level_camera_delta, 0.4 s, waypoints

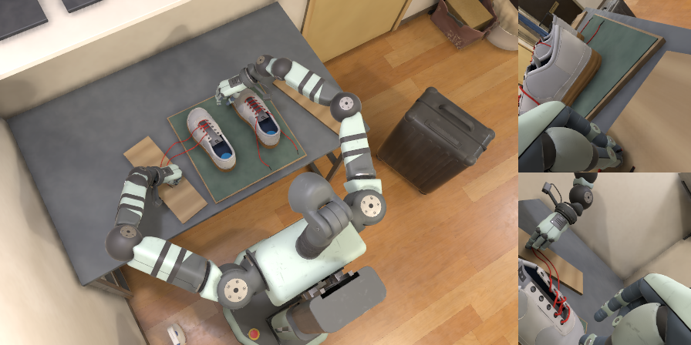R -36 1328 737, -28 95 -13, -92 -30 -27, 9, tips 12 24 105, 13 54 106, 5 36 63, -8 34 56. L -200 1475 502, 0 100 0, -80 0 -60, 0, tips 10 -36 105, 16 -41 105, 5 -38 54, -8 -36 48. Base. Camera 2260, 6 94 35, 100 -6 0

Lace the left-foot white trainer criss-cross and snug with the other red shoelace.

R500500500500500500501t500500500i500500500m500500500r500500499 L501502498500501500500t503498499i499502499m500500502r500501503
